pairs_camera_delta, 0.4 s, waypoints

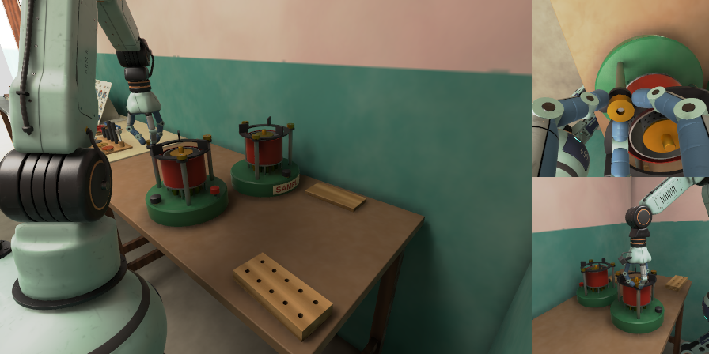R -357 -113 918, 2 90 43, 100 -5 6, 28, tips 0 -22 146, 19 11 146, -19 11 146. Base. Camera 506, -2 -90 -43

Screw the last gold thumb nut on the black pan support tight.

position x=+1 y=+0 z=+0 rotation rx=-0.9 ry=-46.6 rz=-22.0 grip=+2 thumb thumb_x=+0 thumb_y=-1 thumb_z=+0 index index_x=+1 index_y=+1 index_z=+0 middle middle_x=-1 middle_y=+1 middle_z=+1 | base forward=+0 left=+0 turn_left=+0.0
